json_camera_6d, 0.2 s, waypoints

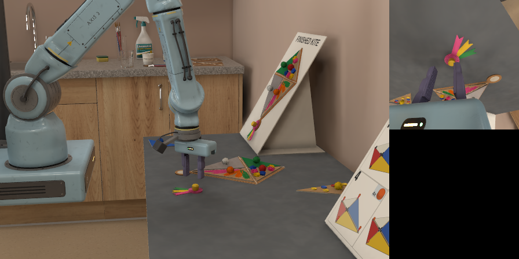R -17 109 1343, 2 97 23, -83 -11 55, 34. Camera 1234, -1 -97 -23
{"arm": {"position": [-0.017, 0.109, 1.343], "rotation": [-0.564, 0.201, -0.801, -0.826, -0.110, 0.553], "gripper": 0.034}}

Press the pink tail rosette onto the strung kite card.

{"arm": {"position": [-0.013, 0.126, 1.357], "rotation": [-0.563, 0.200, -0.802, -0.826, -0.111, 0.553], "gripper": 0.034}}
